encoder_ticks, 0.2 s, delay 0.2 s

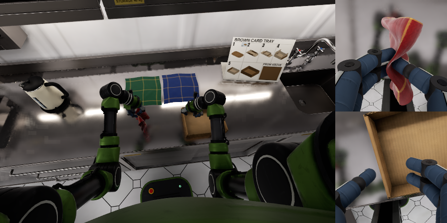R joints 8 -3 109 40 -94 95, 489 -207 147, 17 -3 -98, -17 -99 0, 40, tips 0 -29 145, 12 28 146, -12 28 147. L joints -6 11 97 41 -100 106, 523 105 167, -1 0 -100, 0 -100 0, 0, tips 0 9 143, 12 -2 146, -12 -2 145. Torso joints 840. Base. Camera 99 -10 928, 48 -7 -88, -15 -99 0
2139,2019,3291,2502,979,3134,40,0,-29,145,12,28,146,-12,28,147,1982,2171,3155,2511,905,3255,0,0,9,143,12,-2,146,-12,-2,145,840,0,0,2048

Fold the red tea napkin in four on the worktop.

2139,2019,3290,2502,979,3134,41,0,-30,145,12,29,146,-12,28,147,1965,2174,3153,2508,915,3269,0,0,-15,129,12,18,134,-12,18,134,840,0,0,2048
